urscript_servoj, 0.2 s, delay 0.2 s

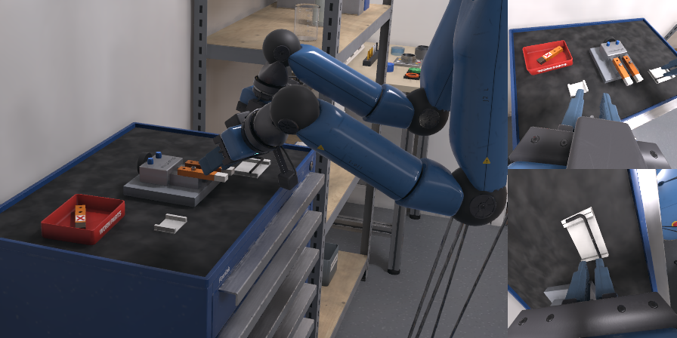R joints -19 10 109 -4 -105 -61, 509 -84 60, 24 1 -97, -95 20 -24, 14. L joints 19 -11 132 36 -82 -40, 477 215 137, 69 -38 -62, -48 -88 0, 30. Torso joints 802. Base. Camera 19 1482 639, 28 -89 -35, -95 -31 4
servoj([-0.3316, 0.1794, 1.8961, -0.0729, -1.8393, -1.0634]) # right
rq_move(216) # right
servoj([0.3329, -0.1969, 2.3070, 0.6289, -1.4311, -0.6972]) # left
rq_move(173) # left
set_torso([0.802])
set_base([0.000, 0.000, 0.0000])

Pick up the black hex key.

servoj([-0.3200, 0.1489, 1.9252, -0.0803, -1.8254, -1.2743]) # right
servoj([0.3304, -0.1971, 2.3080, 0.6252, -1.4304, -0.6937]) # left
set_base([0.000, 0.000, 0.0001])
